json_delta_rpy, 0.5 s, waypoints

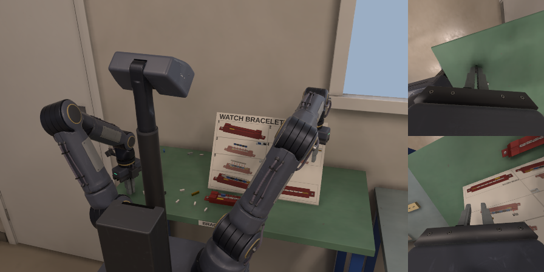R 441 -378 181, 0 0 -100, 26 97 0, 23. L 307 273 16, 0 0 -100, 93 -36 0, 5. Base. Camera -766 -379 887, 84 27 -47, 29 -96 -3

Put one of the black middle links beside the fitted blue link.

{"right": {"position": {"x": 0.0, "y": -0.1, "z": 0.0}}, "left": {"position": {"x": 0.8, "y": -6.5, "z": 23.6}, "rotation": {"roll": 0.2, "pitch": -0.1, "yaw": 0.5}, "grip": 0.00}}
